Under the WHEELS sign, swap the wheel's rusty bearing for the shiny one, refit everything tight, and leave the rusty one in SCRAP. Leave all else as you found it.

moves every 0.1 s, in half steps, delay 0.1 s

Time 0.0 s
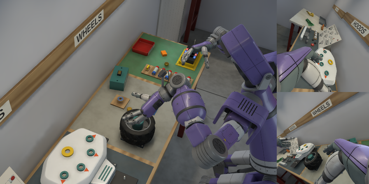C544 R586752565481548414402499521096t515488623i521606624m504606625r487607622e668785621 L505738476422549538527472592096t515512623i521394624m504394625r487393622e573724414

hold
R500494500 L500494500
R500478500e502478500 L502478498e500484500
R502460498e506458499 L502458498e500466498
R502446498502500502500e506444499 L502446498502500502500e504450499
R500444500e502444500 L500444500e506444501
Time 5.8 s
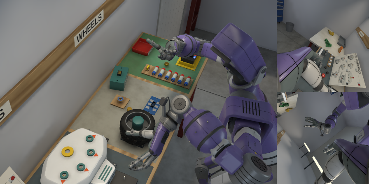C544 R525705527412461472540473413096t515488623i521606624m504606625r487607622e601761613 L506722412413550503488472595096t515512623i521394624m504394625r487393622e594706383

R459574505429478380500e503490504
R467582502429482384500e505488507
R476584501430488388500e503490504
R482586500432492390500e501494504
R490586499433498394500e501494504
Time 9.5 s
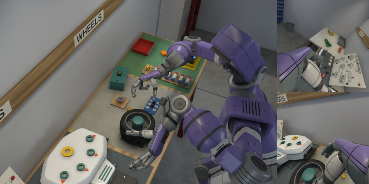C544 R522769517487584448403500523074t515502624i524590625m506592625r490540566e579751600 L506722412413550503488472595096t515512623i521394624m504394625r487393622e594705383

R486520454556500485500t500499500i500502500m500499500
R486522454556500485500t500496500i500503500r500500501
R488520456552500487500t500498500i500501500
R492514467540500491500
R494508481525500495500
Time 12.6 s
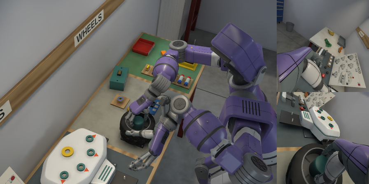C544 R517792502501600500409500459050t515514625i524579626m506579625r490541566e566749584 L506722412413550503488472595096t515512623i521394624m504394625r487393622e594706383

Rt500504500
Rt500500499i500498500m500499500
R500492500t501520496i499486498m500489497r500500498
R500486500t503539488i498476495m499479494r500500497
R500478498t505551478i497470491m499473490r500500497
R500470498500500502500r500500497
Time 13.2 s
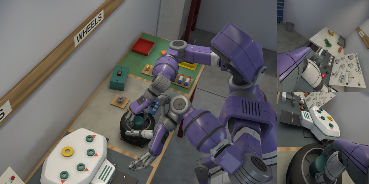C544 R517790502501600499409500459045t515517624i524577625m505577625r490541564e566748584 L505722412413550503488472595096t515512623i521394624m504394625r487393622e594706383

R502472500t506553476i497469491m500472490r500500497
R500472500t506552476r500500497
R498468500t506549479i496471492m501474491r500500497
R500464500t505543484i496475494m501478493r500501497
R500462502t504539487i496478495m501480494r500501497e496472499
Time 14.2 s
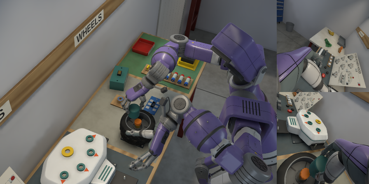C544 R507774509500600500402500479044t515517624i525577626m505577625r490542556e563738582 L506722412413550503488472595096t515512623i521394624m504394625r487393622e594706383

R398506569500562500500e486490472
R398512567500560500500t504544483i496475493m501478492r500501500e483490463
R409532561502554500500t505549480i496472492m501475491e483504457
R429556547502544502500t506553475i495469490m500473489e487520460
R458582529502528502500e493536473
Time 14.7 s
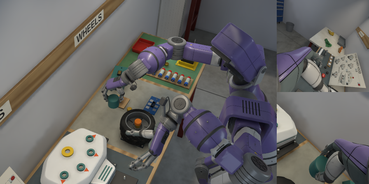C544 R486779523501600499403502524044t515518624i526576625m506577625r490543556e560737575 L506721412413550503488472595096t515512623i521394624m504394625r487393622e594706383

R482596514e500546486
R496604501e505552493
R500598500t506547481i497473492m502476492r500500499e507548493
R502580498t504539486i497477494m502480493e505540493
R500556500t504539487m502480494e505528495
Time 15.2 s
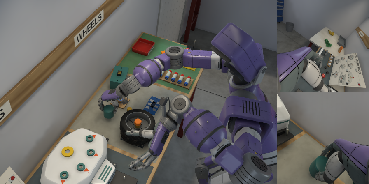C544 R482804526500600500405501532044t516517624i525577625m504577625r490543555e561750570 L506722412413550503488472595096t515512623i521394624m504394625r487393622e594705383

R500538500
R500522500
hold
R500504500
Rt504545483i496475494m501478493r500500501
Rt505549479i496472492m501476491
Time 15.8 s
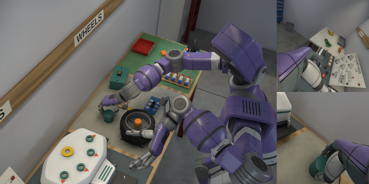C544 R482809526500600500405500532044t516517624i524576625m505576625r490543556e561753570 L506722412413550503488472595096t515512623i521394624m504394625r487393622e594705383

R500500500500500500500t506553475i496470491m501474490
hold
Ri496469490
Rt505553475
Rt504547481i496473492m501477491
Rt501521495i498489498m501490497
Rt501500500i500501500m500500501
Rt501499500i500501500m500501500
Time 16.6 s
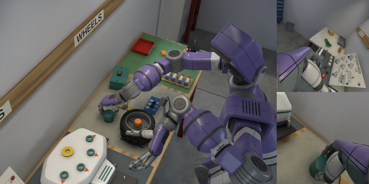C544 R482809526500600500405500532045t515516624i525577625m505577625r490543556e561753570 L506722412413550503488472595096t515512623i521394624m504394625r487393622e594706383

Rt500499500i500502500m500501500
Rt500499500i500502500m500502500
Rt500497500i500504500m500504500
Rt500490499i499509500m501510500r500498504
Rt500494500i499507500m501508500r500499505
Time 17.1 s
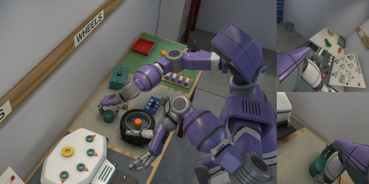C544 R482809526500600500405500532054t516512624i525582625m504581625r490543556e561753570 L506722412413550503488472595096t515512623i521394624m504394625r487393622e594706383

Rt500498500i499502500m501503500r500499505
Ri500498500m501498500r500499505
R500490500t500502500m501497500r500499505
R500476500r500499504
R500446500i500499500
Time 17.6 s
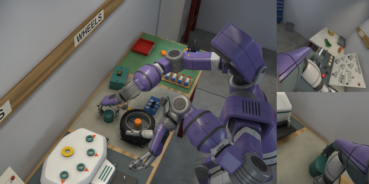C544 R482808526500600500405500532062t515508624i524585626m506585625r490541565e561752570 L506722412413550503488472595096t515512623i521394624m504394625r487393622e594706383

R500418500500502500500
R504400499500506498500
R511396493500512498500e490444499
R531412478500532500500e486450480
R553436465500556500500e485466460
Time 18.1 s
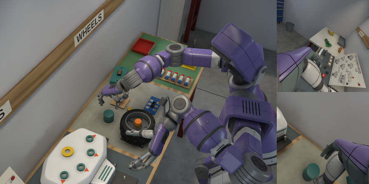C544 R483786525500600500407500538061t515509624i524584626m506584625r490540566e559741570 L506722412413550503488472595096t515512623i521394624m504394625r487393622e594706383

R567464452500572498500e484484437
R571486451500578498500e483482427
R573500449500578498500e486474423
R573502451502580498500e490458420
R573502451502578498500e496440421
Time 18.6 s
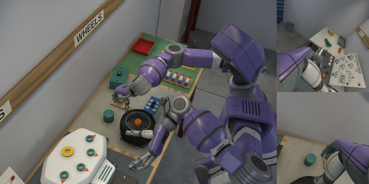C544 R500779514500600499447501585061t515509624i524584626m506584625r490540566e555734553 L506722412413550503488472595096t515512623i521394624m504394625r487393622e594705383

R573502451502580498500e503428418
R564512456500576498500e507450428
R553528465500568500500e506482438
R535544478500552498500e504512456
R518552488500536498500
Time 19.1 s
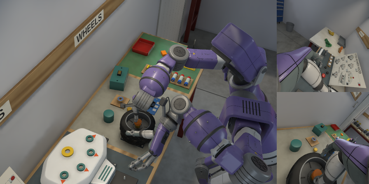C544 R516783503499600500508500600061t515509624i524584626m506584625r490540566e556725537 L506722412413550503488472595096t515512623i521394624m504394625r487393622e594705383

R504550497500522498500
R500538498500512500500
R500522500
R500510500500502500500
hold
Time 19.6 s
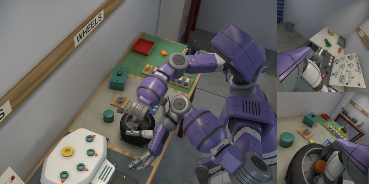C544 R517792502500600500523500597060t515509624i524584626m506584625r490540566e556731534 L506722412413550503488472595096t515512623i521394624m504394625r487393622e594705383

hold
Rt500502500i500499500m500498500
Rt500505500i500495500m500495500
Rm500495500
Rt499505500i500495500m500495500
Rt499504500i500495500m500495500
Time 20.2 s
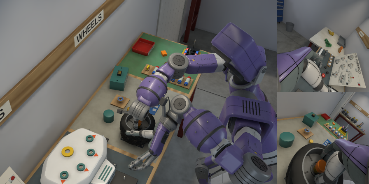C544 R517793502500600500523500597050t515514624i524579626m506578625r490540566e556731534 L506722412413550503488472595096t515512623i521394624m504394625r487393622e594705383

Rt500504500i500495500m500495500
Rt500504500i500495500m500495500
Rt500504500i500494500m500495500
Rt500504500i500494500m500495500
Rt500504500i500494500m500495500
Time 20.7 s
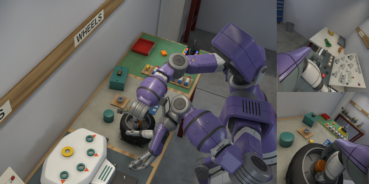C544 R517792502500600500523500597037t515519624i524571626m506571625r490540566e556731534 L506722412413550503488472595096t515512623i521394624m504394625r487393622e594705383

Rt500504500i500494500m500495500
Rt500504500i500494500m500495500
Rt500504500i500499500m500497500
Rt501509498i499495498m500495498r500500499
Rt502522494i498488496m500490495r500500497
Rt503529491i498484495m499486494
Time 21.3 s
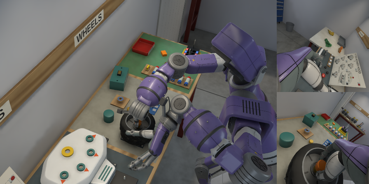C544 R517792502500600500523500597027t515524624i524566625m506566626r490540565e556731534 L506722412413550503488472595096t515512623i521394624m504394625r487393622e594705383

Rr500500497
R502500500t503528490i497484495m499486494r500500497
R502500500500498502500i497485495
R502500500500492500500t503530490i497484495m500485494r500500497
R502500500500486500500t503533488i497482494m500484493
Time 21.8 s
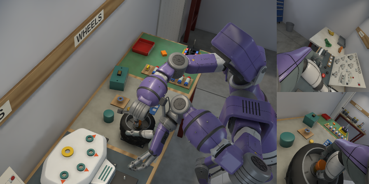C544 R517793502500600500521500598025t515525624i524565625m505564625r490541560e556731535 L505722412413550503488472595096t515512623i521394624m504394625r487393622e594705383

R502500500500476500500r500501497e497506520
R502500500500466500500
R500500500500462500500r500501498e496506528
R500500500500460500500
R498500500500450500500t496533487m500487494r500501499e498504534
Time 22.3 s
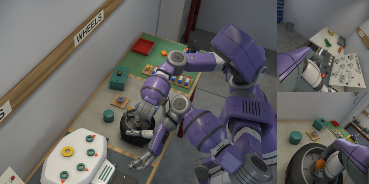C544 R518793502500600500493500600024t522525624i524565626m505563625r490542557e555732540 L506722412413550504488472595096t515512623i521394624m504394625r487393622e594706383

R498500500500436500500
R496500499498416500500t492532487i497480493r500501499e500506564
R496500499498396500500t491532488e502488579
R498500498500388500500
R502500500500386500500
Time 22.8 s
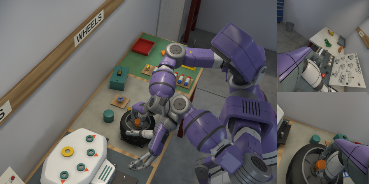C544 R517792502500600499433500574024t516526624i525565626m505565625r490543556e555731552 L506722412413550504488472595096t515512623i521394624m504394625r487393622e594706383

R504500503500388500500t499531488i496482493m501483493
R504500503500386500500
R504500503500388500500e532490593
R503500504498388498500
R501500504498396498500t502531488e532490567
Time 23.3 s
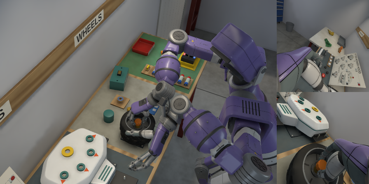C544 R517792502500600500403500476024t512526624i524565626m506566626r490543556e562727579 L505722412413550504488472595096t515512623i521394624m504394625r487393622e594706382

R501502504498404498500
R501502504500410500500
R501500504500420500500t504530489m500481492
R499500504500426498500
R499500504500424498500
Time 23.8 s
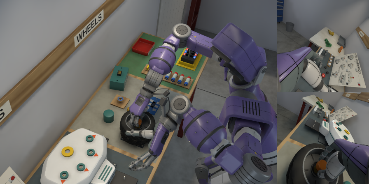C544 R517792502499600501448500415024t513526624i524565625m507566626r490543556e566727586 L506722412413550504488472595096t515512623i521394624m504394625r487393622e594705383

R500500502498418498500e492582487
R499500504498414498500
R499500504500406498500
R500500502502398500500
R500500502500424498500t504531489
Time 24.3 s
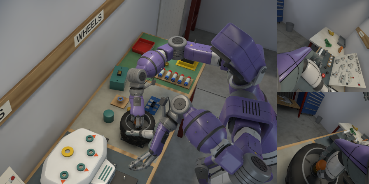C544 R517792502499600500524500403025t513526624i524565625m507566626r490543556e561742576 L506722412413550503488472595096t515512623i521394624m504394625r487393622e594706383

R500500502500464498500
Rt505530489i497483494m499483492
hold
R500500502500500500500t504527491i498485495m499484494
R500500502500502500500t501512497i499493498m500493498
R500500500500506500500t499500500i499500500m500501500
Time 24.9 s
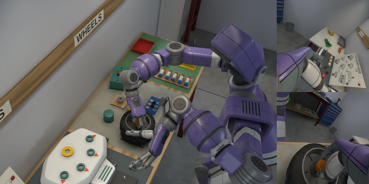C544 R517792502500600499539499408025t514525624i525565625m507566626r490543556e560743571 L506722412413550503488472595096t515512623i521394624m504394625r487393622e594706383

R500500500500520500500t500499500i499501500m500501500
R500500502500540500500t500499500i499502500m500502500
R500500502502568500500t500499500i500502500m500502500
R500500502500592498500t501496500i500504500m500504500r500500501e526472566
R500500500498598500500i499506499m500505499r500498505
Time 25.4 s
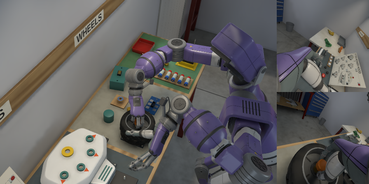C544 R517792502500600501496501400033t513522624i524569626m507571626r490543556e563741582 L506722412413550504488472595096t515512623i521394624m504394625r487393622e594706383

R500500500498592500500t502497500r500497506
R502500498498584500500t501500500i499502500m500501500r500498507e511470522
R502500498500584500500r500499505e507502511
R500500500500590500500i500499500r500500504
R498498500498598500500
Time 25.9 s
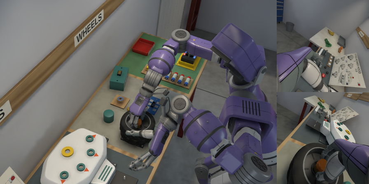C544 R518793502500600501432500426038t514520624i523574625m507574626r490540564e566735588 L506722412413550503488472595096t515512623i521394624m504394625r487393622e594706383

R498498498500604500500
R498500498500610500500
R498500498500614500500e466512421
R500500500500616500500
R500500500502616500500e469508399
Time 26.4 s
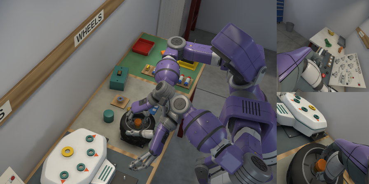C544 R517792502500600498402500521038t514520624i523573625m507573626r490540566e559739572 L506721412413550503488472595096t515512623i521394624m504394625r487393622e594705383

R502502500502612498500e473484396
R502502500502614498500e480462394
R500498500502614498500
R500500500502616498500e496496407
R502502500500614498500e500484411
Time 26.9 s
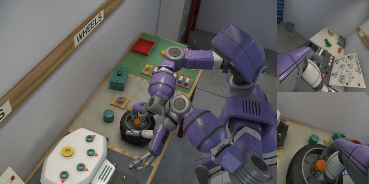C544 R518793502500600499464501593038t514520624i523573625m507573626r490540566e555737547 L506722412413550503488472595096t515512623i521394624m504394625r487393622e594705383

R500498500502612500500e505466416
R500498500502590500500e507478434
R500498500500548500500
hold
hold
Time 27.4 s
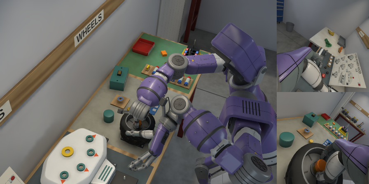C544 R518792502500600500524500597038t514520624i523573625m507573626r490540566e556732535 L506722412413550503488472595096t515512623i521394624m504394625r487393622e594705383

hold
Rt501505500i500496500m500494499
R498500500500498500500
Ri500496500m500494500
R500500502500498500500t500499500i500496500m500495500
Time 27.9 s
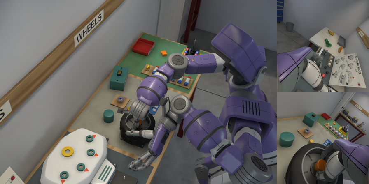C544 R517792502500600499523500597030t515523624i523569625m507568625r490540566e556732535 L506722412413550503488472595096t515512623i521394624m504394625r487393622e594705383

R500500502500498500500i500496500m500495500
R500500500500496500500i500496500m499501500
R498500500500492500500t500502500i500501500m499499500
R500500500500484500500t501510498i500498499m500496498r500500499
R500500500500464500500t501515497i499494498m500492497r500500497
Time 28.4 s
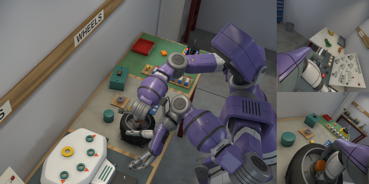C544 R517792503500600500516500599029t515523624i524567625m506566625r490540566e556732536 L506722412413550503488472595096t515512623i521394624m504394625r487393622e594706383

R500500500500440500500t501512498i499495499m500494498e495502538
R500500500500412500500t500512498i499494499m500494498r500500497
R500500500500392500500t500514497i499493499m500493498r500500497e498506578
R498500500500382500500t500516496i499491498m500492497
R500500500500380500500t500518495i499490497m499491496r500500497e508476594
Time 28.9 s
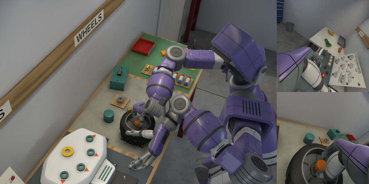C544 R517792503500600500451500587027t516524624i523567625m506565625r490540561e555731547 L506722412413550504488472595096t515512623i521394624m504394625r487393622e594705383

R500500500500376500500t500519495m499490496
R502500498500376500500r500501497
R502500500500380500500
R502500500500378498500e536492597
R502500500498386498500t500518495r500501499
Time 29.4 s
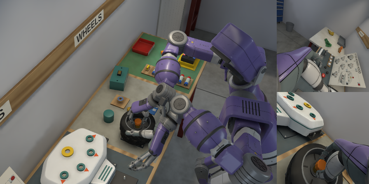C544 R517792502500600501401500486026t516525624i524567625m505565625r490541557e561727577 L505722412413550504488472595096t515512623i521394624m504394625r487393622e594706383

R502500500498398498500
R504502501498406498500e519492537
R502500500498416500500i499489497r500501499
R502500500498424500500
R502500500498426498500
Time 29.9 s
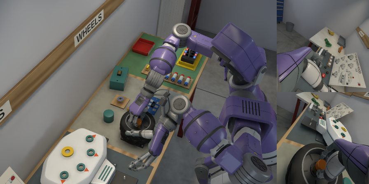C544 R517792502499600500441500419025t515526624i524567625m505566625r490543556e566726586 L505722412413550504488472595096t515512623i521394624m504394625r487393622e594706383

R500500500500422498500e495564495
R500500500500420498500e490594481
R502500500500414498500e483592457
R502500502500400498500
R502500500500398498500
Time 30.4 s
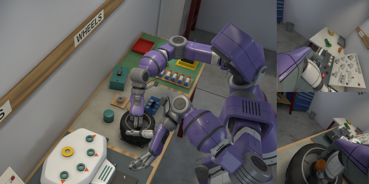C544 R517792502500600500511500401025t515526624i524567625m505566625r490543556e562744578 L506722412413550503488472595096t515512623i521394624m504394625r487393622e594705383

R502500500500434498500
R502500500500474500500
Rt499516495i498491497m501490496
Rt500516496
Rt500511498i499494499m500493498
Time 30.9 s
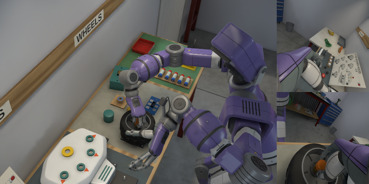C544 R517792502500600499540499408026t514525624i524566625m506565625r490543556e560745570 L506722412413550503488472595096t515512623i521394624m504394625r487393622e594705383

R500500502502502500500t501503500i500499500m499498500
R500500502502510500500t501500500i500501500m499501500
R500500502500528500500t501499500i500502500m500501500
R500500502500552500500t501499500i500502500m500502500
R500500502500578500500t501498500i500502500m500502500e525488568
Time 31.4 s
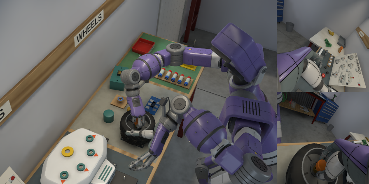C544 R517792502500600500522500402031t514523624i524569625m505568626r490543556e561745575 L506722412413550504488472595096t515512623i521394624m504394625r487393622e594706383

R500500502500596500500t500497500i500503500m500503499
R502500500498598502500t500498500
R502498498498590502500
R502500498498588500500i500501500m500502500r500499502
R500500500500588498500r500498504
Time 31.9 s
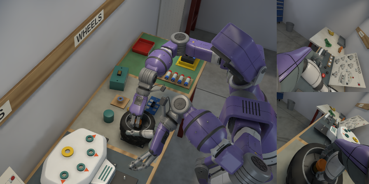C544 R517792502500600500452500412036t514521624i524572625m505571625r490543556e566739587 L506722412413550504488472595096t515512623i521394624m504394625r487393622e594706383

R500500500500594500500m501501500r500498506
R498500498500600500500r500499506
R498498498498610502500r500499505
R498498498500614502500r500500504
R498500500500616500500
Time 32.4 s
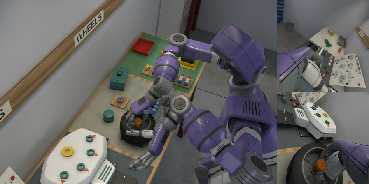C544 R518792502500600499400500491037t514521624i524572625m506573625r490540565e562739579 L506722412413550503488472595096t515512623i521394624m504394625r487393622e594706383

R498500500500612500500e468514403
R500502500502614498500e473500398
R502502500502612498500e477468396
R502500500502614498500e483470399
R500498500502614500500e490486404
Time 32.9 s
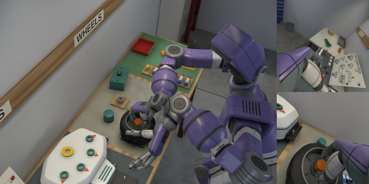C544 R517792503500600499438500578037t514520624i524572625m506573625r490541566e556737554 L506722412413550503488472595096t515512623i521394624m504394625r487393622e594705383

R502500500502614498500e498482409
R500498500500614498500e503464414
R500500500500604500500e506468424
R500500498500566502500
R500498500500528500500
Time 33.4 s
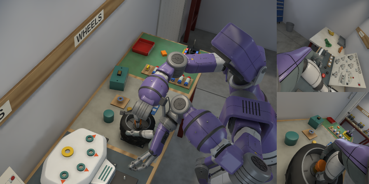C544 R517792502500600500521500598037t514520624i524572625m506573625r490541566e556732535 L506722412413550503488472595096t515512623i521394624m504394625r487393622e594705383

R500500502500504500500
R500500500
hold
Rt501503500i499497500m500498500
Rt501505500i499495500m500495500
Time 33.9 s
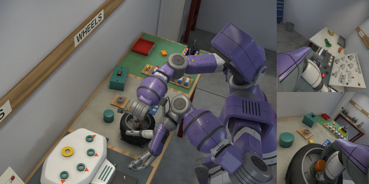C544 R517792502500600500523500597036t515521624i524572625m506572625r490541566e556732535 L506722412413550503488472595096t515512623i521394624m504394625r487393622e594706383

R500500502500498500500t500505500i500495500
Rt500499500i500495500m500495500
R500500502500498500500t500499500i500495500m500495500
R500500500500498500500i500499500m500495500
R500500500500496500500t500503500i500498500m500500499
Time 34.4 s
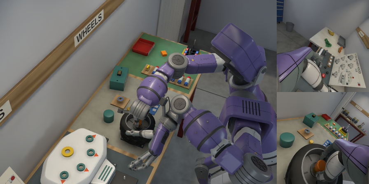C544 R517792503500600500522500598030t515521625i524566626m506565625r490541566e556732535 L506722412413550503488472595096t515512623i521394624m504394625r487393622e594706383

R500502498500492500500t501511498i499495499m500498499r500500499
R500502500500484500500t501517497i499492498m500495498r500500497
R500500500500464500500m500494498
R500500500500442500500t501515497i499490497m500493498r500500497e495498536
R498500500500412500500r500500497e496502560
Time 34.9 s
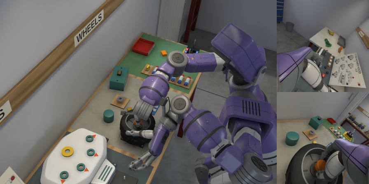C544 R517792503500600500497500600027t515524625i524566626m506565625r490541563e556731540 L506722412413550504488472595096t515512623i521394624m504394625r487393622e594706383

R500500500500392500500t501516496e497508580
R500500500500378500500t501518495i499489497m500492497r500500497e502486591
R500500498500376500500t501520495i498488497m499491497
R500500498500378498500t501521494i498488496r500501497
R502500498500380498500
